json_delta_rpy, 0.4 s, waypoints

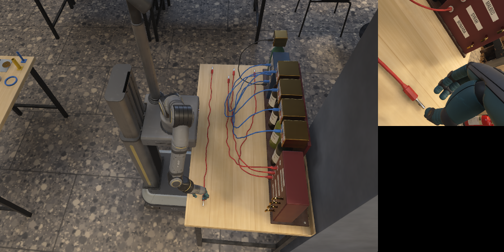R 209 -342 75, 0 -14 -99, 100 -1 0, 24, tips 13 21 104, 18 58 105, 4 58 105. Base. Camera 270 -793 1476, -9 52 -85, 100 8 -5

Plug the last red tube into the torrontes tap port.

{"arm": {"position": {"x": 19.9, "y": 20.8, "z": -64.7}, "rotation": {"roll": 0.1, "pitch": 0.2, "yaw": 0.5}, "thumb": {"thumb_x": 0.0, "thumb_y": -0.7, "thumb_z": 0.2}, "index": {"index_x": 0.0, "index_y": -0.2, "index_z": 0.0}, "middle": {"middle_x": 0.0, "middle_y": -0.2, "middle_z": -0.1}}}
